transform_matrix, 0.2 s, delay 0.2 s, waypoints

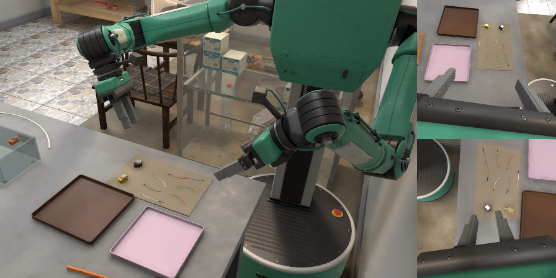R 503 -442 126, 14 44 -89, 97 11 21, 32. L 626 -133 174, -11 -69 -71, -98 21 -6, 110. Camera 1241 -13 643, -80 -23 -56, -31 95 5
right matrix: -0.190 0.972 0.140 0.503 0.891 0.111 0.441 -0.442 0.413 0.209 -0.886 0.126; gripper: 0.032
left matrix: -0.187 -0.977 -0.106 0.626 -0.691 0.208 -0.692 -0.133 0.698 -0.056 -0.714 0.174; gripper: 0.110

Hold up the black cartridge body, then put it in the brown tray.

right matrix: -0.397 0.917 -0.031 0.541 0.858 0.383 0.343 -0.430 0.326 0.109 -0.939 0.086
left matrix: -0.189 -0.976 -0.111 0.627 -0.685 0.212 -0.697 -0.134 0.703 -0.055 -0.709 0.174
